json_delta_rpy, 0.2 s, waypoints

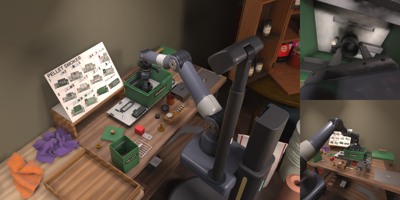R 680 -107 97, 0 0 -100, -61 80 -1, 55. Base. Camera -396 919 1278, 53 -52 -66, -71 -71 -1

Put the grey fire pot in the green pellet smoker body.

{"arm": {"position": {"x": -0.1, "y": 0.3, "z": -0.8}, "grip": 0.41}}
